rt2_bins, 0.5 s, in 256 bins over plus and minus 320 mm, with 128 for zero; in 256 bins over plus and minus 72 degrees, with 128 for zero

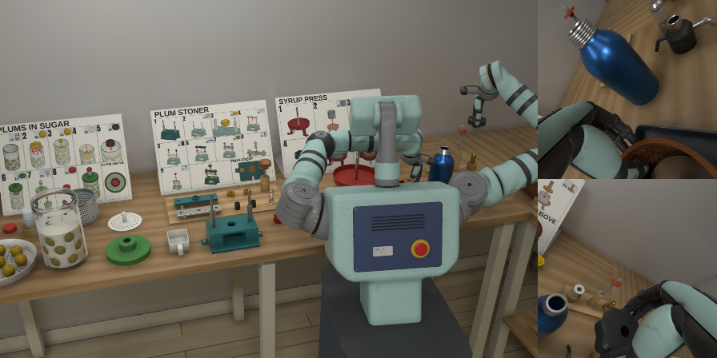R 478 -403 304, -1 0 -100, 93 -36 -1, 46, tips 13 9 105, 18 68 105, 3 68 105. L 476 -219 76, -13 9 -99, -80 58 15, 19, tips 13 -23 104, 18 -55 105, 2 -55 105. Base. Camera -1122 438 1011, 87 -9 -48, -11 -99 0

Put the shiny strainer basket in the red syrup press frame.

0 128 128 128 128 128 128 156 128 128 128 128 128 128 128 128 128 129 131 169 128 128 129 196 128 128 128 128 128 128 128 128 128 128 128 128
